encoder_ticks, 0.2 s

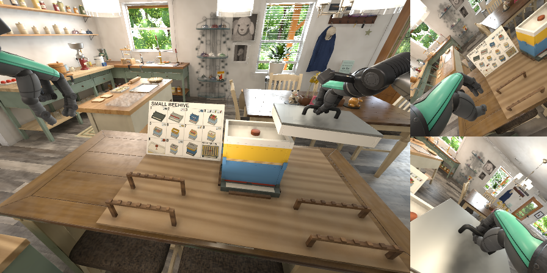R joints 75 48 -52 86 50 -66 30, 654 -278 1286, 31 1 -95, 95 1 31, 0, tips 15 41 123, 20 50 125, 4 47 123, -13 47 122, -29 53 109. L joints 27 75 19 118 81 -104 23, 370 390 1350, 0 1 -100, -100 0 0, 27, tips 15 -26 124, 23 -67 126, 6 -68 125, -10 -40 66, -21 -39 60. Torso joints 422. Base. Head 9 32. Camera 92 14 1503, 83 14 -53, 16 -99 0
2898,2599,1454,3021,2615,1300,2393,0,15,41,123,20,50,125,4,47,123,-13,47,122,-29,53,109,2357,2904,2261,3396,2965,866,2313,27,15,-26,124,23,-67,126,6,-68,125,-10,-40,66,-21,-39,60,422,0,0,2048,2153,2411

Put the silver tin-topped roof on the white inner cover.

2920,2524,1431,3012,2560,1268,2449,1,18,65,112,19,33,118,5,45,122,-13,47,122,-28,52,109,2356,2901,2266,3397,2965,864,2312,26,15,-26,124,23,-67,125,6,-68,126,-10,-40,66,-21,-39,60,421,0,0,2048,2153,2411
